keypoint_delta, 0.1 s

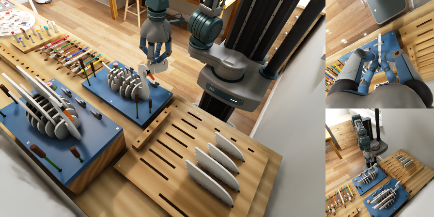R 1 449 586, 0 100 0, -31 0 -95, 8, tips 0 -14 156, 13 0 156, 0 13 156, -14 0 156. Base. Camera 1491, 5 80 60, 100 -7 0

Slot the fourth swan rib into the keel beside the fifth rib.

R446492509492500496507500510t500512494i481500489m500481489r520500488 B500500500
